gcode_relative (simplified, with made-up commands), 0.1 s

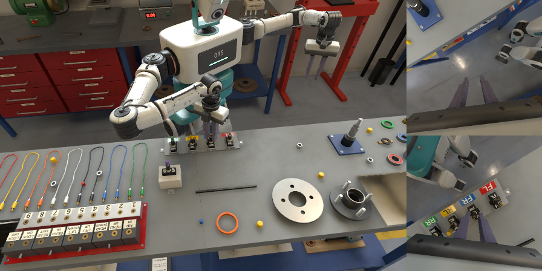R 302 -166 58, 0 0 -100, 94 33 0, 24. L 360 400 142, 0 0 -100, -79 -61 0, 34. Base. Camera 839 -594 797, -55 40 -73, 61 79 -3

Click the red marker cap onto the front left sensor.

T1 G91 G1 X0.0 Y-1.0 Z10.0 A0.1 B0.0 C0.6 S24.4
